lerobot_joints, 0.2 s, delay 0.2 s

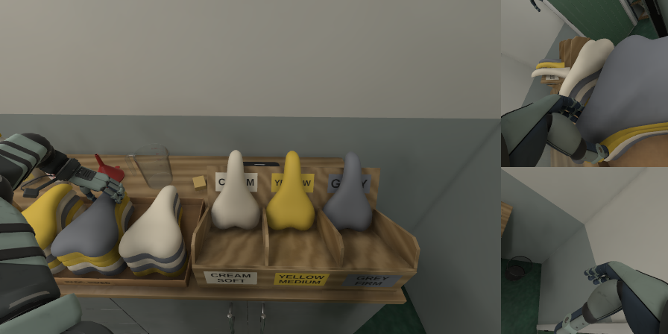R joints 167 -11 -57 96 -43 -39 15, 446 -410 1341, 1 -1 -100, 91 -42 1, 81, tips 13 -10 103, 18 89 104, 3 90 105, -11 90 102. L joints 138 67 -4 49 31 -81 -153, 377 607 1027, 9 1 -100, -37 93 -2, 61, tips 13 -2 104, 18 -77 106, 3 -76 105, -10 -76 102. Torso joints 807. Base. Head 23 41. Camera 131 35 1549, 69 29 -66, 39 -92 0
{"right_j1.pos": 166.9, "right_j2.pos": -10.8, "right_j3.pos": -56.7, "right_j4.pos": 95.9, "right_j5.pos": -42.7, "right_j6.pos": -38.8, "right_j7.pos": 15.3, "right_grip.pos": 100, "right_thumb_x.pos": 12.5, "right_thumb_y.pos": -10.3, "right_thumb_z.pos": 103.3, "right_index_x.pos": 17.7, "right_index_y.pos": 89.0, "right_index_z.pos": 104.3, "right_middle_x.pos": 3.3, "right_middle_y.pos": 89.6, "right_middle_z.pos": 105.3, "right_ring_x.pos": -10.5, "right_ring_y.pos": 89.9, "right_ring_z.pos": 102.2, "left_j1.pos": 138.0, "left_j2.pos": 66.8, "left_j3.pos": -4.3, "left_j4.pos": 48.9, "left_j5.pos": 30.7, "left_j6.pos": -80.8, "left_j7.pos": -152.5, "left_grip.pos": 76, "left_thumb_x.pos": 12.7, "left_thumb_y.pos": -2.3, "left_thumb_z.pos": 104.4, "left_index_x.pos": 17.7, "left_index_y.pos": -76.8, "left_index_z.pos": 105.7, "left_middle_x.pos": 3.2, "left_middle_y.pos": -75.8, "left_middle_z.pos": 105.0, "left_ring_x.pos": -10.3, "left_ring_y.pos": -75.7, "left_ring_z.pos": 102.0, "t1.pos": 807.3, "forward.pos": 0.0, "left.pos": 0.0, "turn_left.pos": 0.0, "pan.pos": 22.9, "tilt.pos": 41.0}

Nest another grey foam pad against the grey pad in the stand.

{"right_j1.pos": 166.9, "right_j2.pos": -10.8, "right_j3.pos": -56.7, "right_j4.pos": 95.9, "right_j5.pos": -42.7, "right_j6.pos": -38.9, "right_j7.pos": 15.3, "right_grip.pos": 100, "right_thumb_x.pos": 12.5, "right_thumb_y.pos": -10.3, "right_thumb_z.pos": 103.3, "right_index_x.pos": 17.8, "right_index_y.pos": 89.0, "right_index_z.pos": 104.3, "right_middle_x.pos": 3.3, "right_middle_y.pos": 89.6, "right_middle_z.pos": 105.3, "right_ring_x.pos": -10.6, "right_ring_y.pos": 89.9, "right_ring_z.pos": 102.2, "left_j1.pos": 138.1, "left_j2.pos": 66.8, "left_j3.pos": -4.3, "left_j4.pos": 48.9, "left_j5.pos": 30.7, "left_j6.pos": -80.8, "left_j7.pos": -152.5, "left_grip.pos": 59, "left_thumb_x.pos": 12.7, "left_thumb_y.pos": -10.4, "left_thumb_z.pos": 104.4, "left_index_x.pos": 17.7, "left_index_y.pos": -72.7, "left_index_z.pos": 105.7, "left_middle_x.pos": 3.2, "left_middle_y.pos": -67.7, "left_middle_z.pos": 105.0, "left_ring_x.pos": -10.3, "left_ring_y.pos": -67.6, "left_ring_z.pos": 102.0, "t1.pos": 807.3, "forward.pos": 0.0, "left.pos": 0.0, "turn_left.pos": 0.0, "pan.pos": 22.8, "tilt.pos": 41.0}
